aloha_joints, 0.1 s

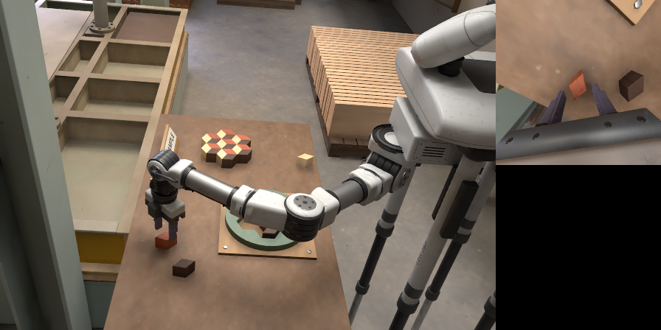R joints -49 94 89 77 87 92 104, 836 110 61, 0 1 -100, -74 67 1, 50. Torso joints 616. Base. Camera 683 1073 1020, -4 -80 -59, -100 -1 9
[-0.852, 1.633, 1.549, 1.343, 1.520, 1.611, 1.819, 0.45, 0.616, 0.000, 0.000, 0.000]

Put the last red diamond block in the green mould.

[-0.853, 1.617, 1.562, 1.347, 1.532, 1.594, 1.817, 0.45, 0.616, 0.000, 0.000, 0.000]
